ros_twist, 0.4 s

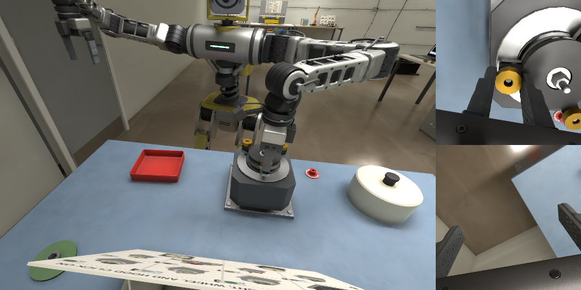R 350 -420 332, 0 0 -100, 7 100 0, 110. L 451 275 169, 0 -1 -100, -100 -9 0, 28. Base. Camera 870 303 498, -76 -30 -57, -38 92 2

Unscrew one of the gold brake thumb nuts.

right_twist: {linear: {x: 0.000, y: 0.000, z: 0.000}, angular: {x: 0.00, y: 0.00, z: 0.00}}
right_gripper: {position: 0.110}
left_twist: {linear: {x: -0.001, y: -0.001, z: 0.001}, angular: {x: 0.01, y: 0.00, z: 0.60}}
left_gripper: {position: 0.039}
cmd_vel: {linear: {x: 0.000, y: 0.000}, angular: {z: 0.000}}
